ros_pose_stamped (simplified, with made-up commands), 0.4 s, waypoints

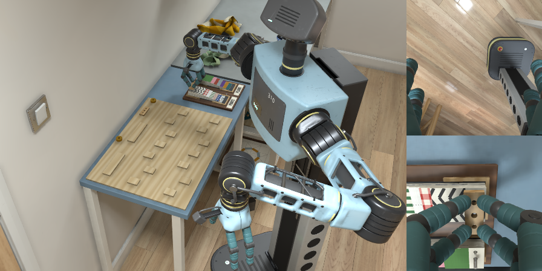R 111 -663 71, 0 1 -100, 75 -66 0, 5, tips 18 -11 130, 19 11 130, -19 11 129, -19 -11 129. L 384 369 397, 0 0 -100, 0 -100 0, 112, tips 19 66 131, 19 -66 131, -19 -66 131, -19 66 131. Base. Camera 676 936 1288, -27 -69 -67, -94 35 2
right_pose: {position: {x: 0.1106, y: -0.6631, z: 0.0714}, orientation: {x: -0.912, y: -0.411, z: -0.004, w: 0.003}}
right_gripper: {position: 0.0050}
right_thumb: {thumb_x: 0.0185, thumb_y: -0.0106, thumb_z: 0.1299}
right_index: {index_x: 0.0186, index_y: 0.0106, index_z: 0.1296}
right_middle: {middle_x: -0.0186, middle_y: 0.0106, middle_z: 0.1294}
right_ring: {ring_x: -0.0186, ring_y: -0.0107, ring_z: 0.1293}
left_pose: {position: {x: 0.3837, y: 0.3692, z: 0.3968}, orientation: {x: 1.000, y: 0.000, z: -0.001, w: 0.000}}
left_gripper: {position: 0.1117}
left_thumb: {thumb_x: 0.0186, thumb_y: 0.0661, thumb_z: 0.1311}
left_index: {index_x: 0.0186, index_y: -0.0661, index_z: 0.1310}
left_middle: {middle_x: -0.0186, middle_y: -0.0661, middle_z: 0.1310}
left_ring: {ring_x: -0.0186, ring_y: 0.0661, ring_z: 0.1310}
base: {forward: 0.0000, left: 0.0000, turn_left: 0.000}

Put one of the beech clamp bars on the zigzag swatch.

right_pose: {position: {x: 0.1105, y: -0.6623, z: 0.0652}, orientation: {x: -0.912, y: -0.411, z: -0.004, w: 0.002}}
right_gripper: {position: 0.0000}
right_thumb: {thumb_x: 0.0185, thumb_y: -0.0035, thumb_z: 0.1267}
right_index: {index_x: 0.0186, index_y: -0.0014, index_z: 0.1245}
right_middle: {middle_x: -0.0186, middle_y: 0.0003, middle_z: 0.1247}
right_ring: {ring_x: -0.0186, ring_y: -0.0002, ring_z: 0.1247}
left_pose: {position: {x: 0.3836, y: 0.3692, z: 0.3968}, orientation: {x: 1.000, y: 0.000, z: -0.001, w: 0.001}}
base: {forward: 0.0000, left: 0.0001, turn_left: 0.000}
